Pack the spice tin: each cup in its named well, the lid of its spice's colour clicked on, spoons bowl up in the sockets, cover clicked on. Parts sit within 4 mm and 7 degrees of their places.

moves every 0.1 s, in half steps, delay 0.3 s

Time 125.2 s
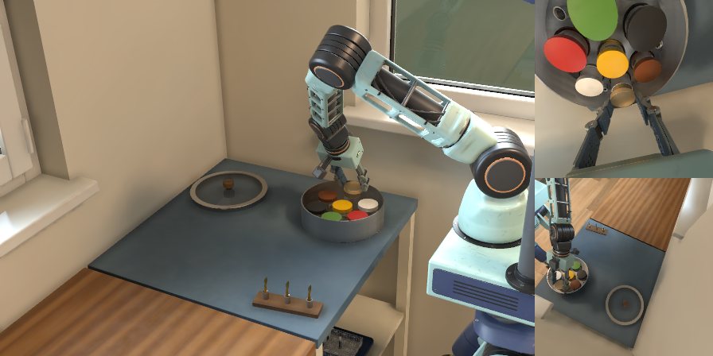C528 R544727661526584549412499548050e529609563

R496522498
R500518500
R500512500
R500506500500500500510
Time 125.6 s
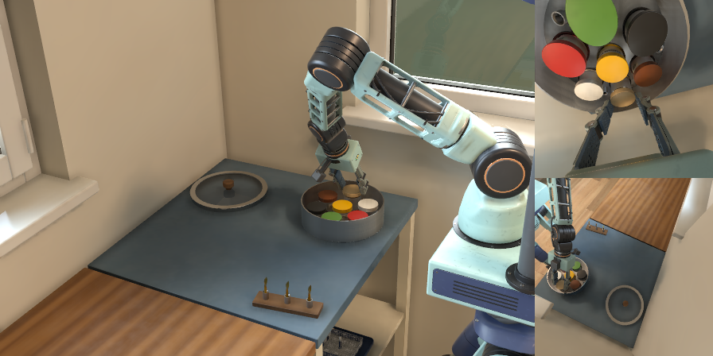C528 R543730660525584548412499548050e528610564

R500502500500500500507
hold
hold
R500498500
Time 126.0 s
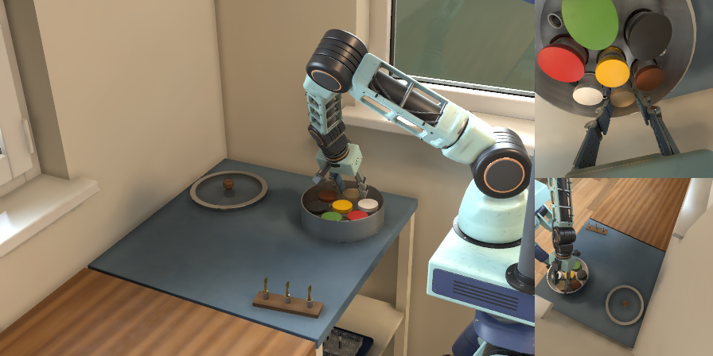C528 R543732660525584548412499548059e527611565

R500486500
R500476498
R500480498
hold
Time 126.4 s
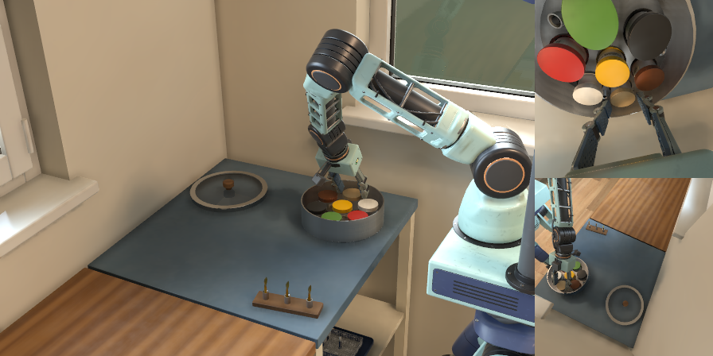C528 R543731660525584548412499548057e528611564

hold
R500500502500500500477
hold
R500500500
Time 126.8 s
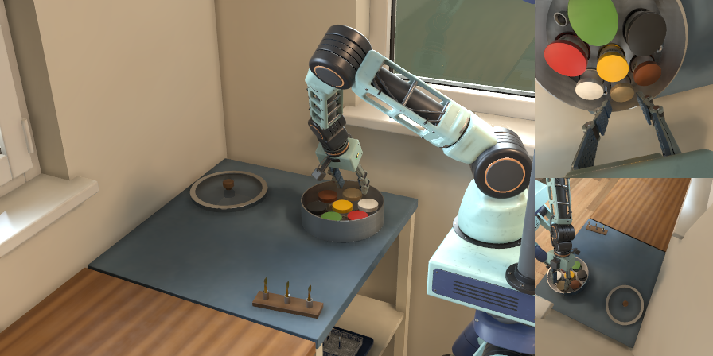C528 R543728660525584548412499548057e529609563

hold
R500502500
R502508502
R502518502
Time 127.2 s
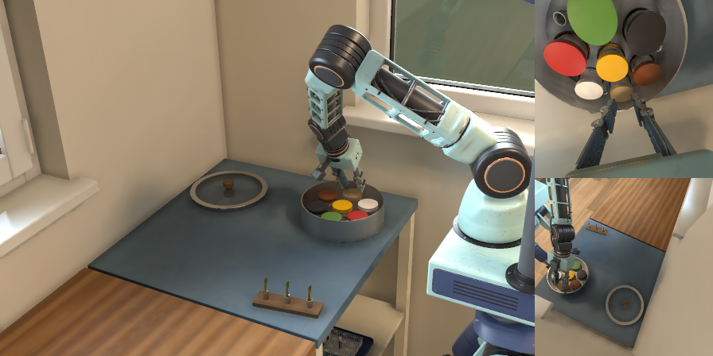C528 R543728660525584548412499547034e529609563

R502526500
R502530498
R502530498
hold
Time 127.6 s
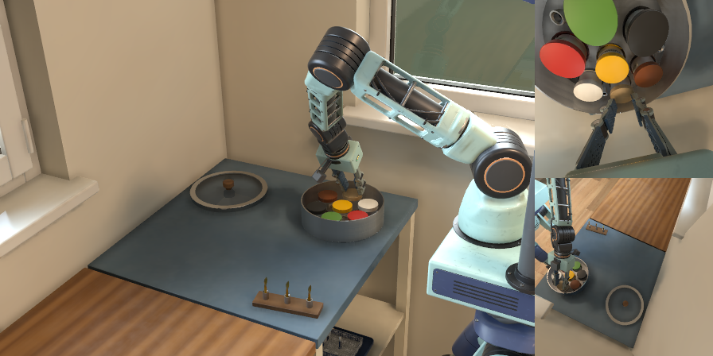C528 R543730660525584548412499548034e528610564

hold
R500502500496500500507
R498478498e518474498
R491464476496500502500
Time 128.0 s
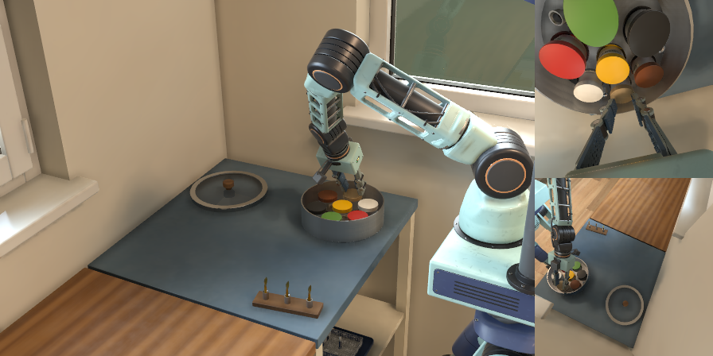C528 R543730660525584549412498548035e527611564

R483464446496498502500
R474476419496496502500
R471488405494496504478
R467492397492496504500
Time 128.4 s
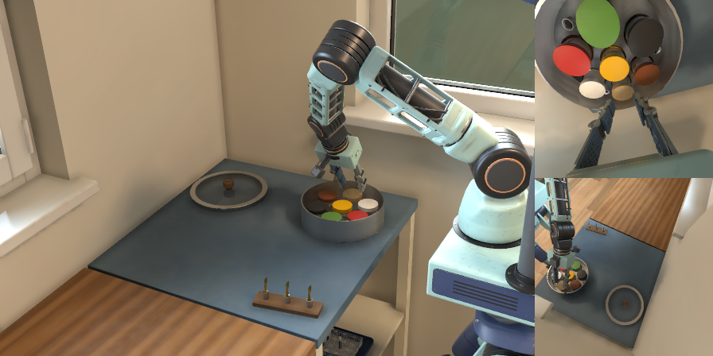C528 R541724655524585546412499547042e531604559

R467492397492496504500
R467494397492496502500
R469494399492496502500
R467494397492496504500
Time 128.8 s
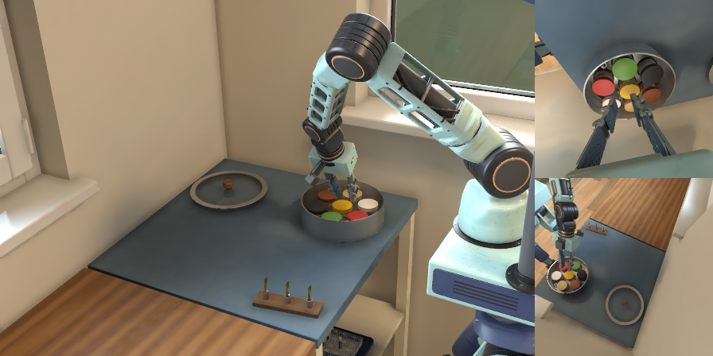C528 R535722633520588543410499544020e537598543

R469494399492496504500
R469494399492496502500
R467494399492496502500
R467494399490496502500
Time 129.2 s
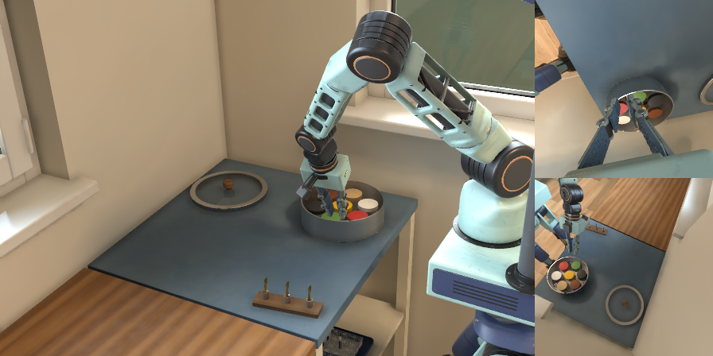C528 R527720608516591538409499540020e544594529

R469494401490496502500
R467494399492496504500
R465494399492496504500
R467496401492496502500
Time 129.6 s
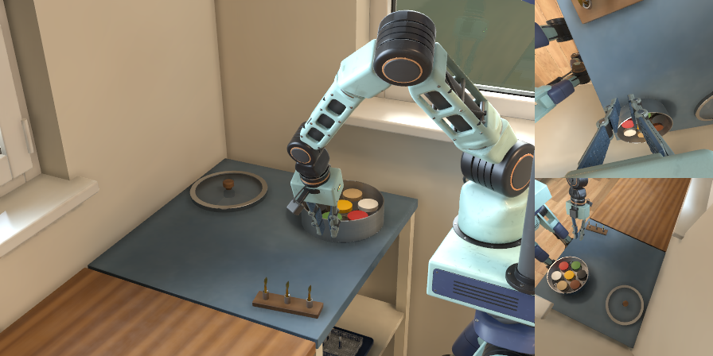C528 R521719588514593534407500538020e552591518

R469498405492496502500
R472502415492496502500
R480508433492498502500
R487514462
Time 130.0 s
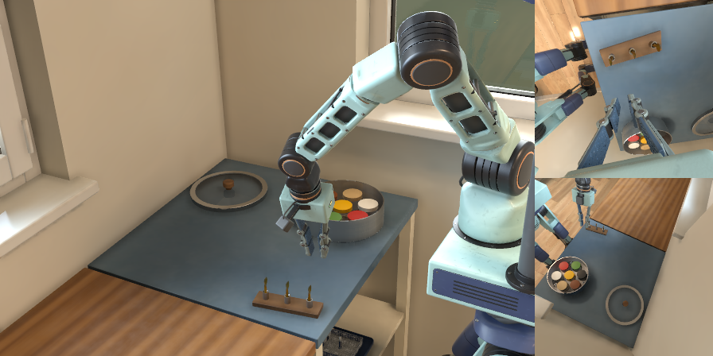C528 R514718566510595529406500535020e559591511

R494516482
R498512494
hold
R500500502
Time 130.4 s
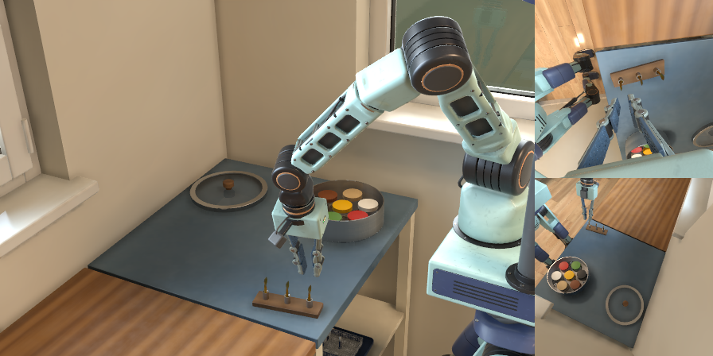C528 R511720556510596526406500534020e560592508

hold
hold
R498506496
R496512494
R496524496
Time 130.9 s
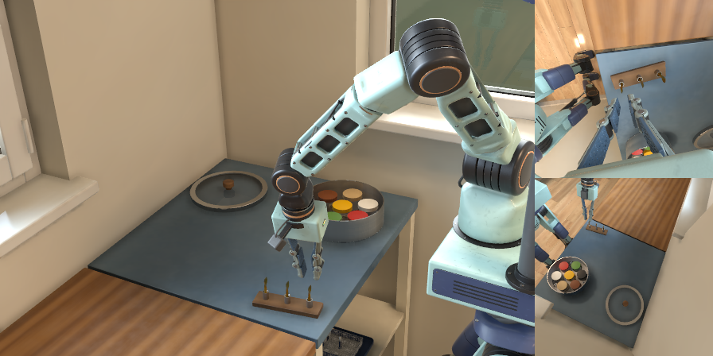C528 R511721556510596526406500534020e559592508

R500532498
R500532500
R500528500
R500518500
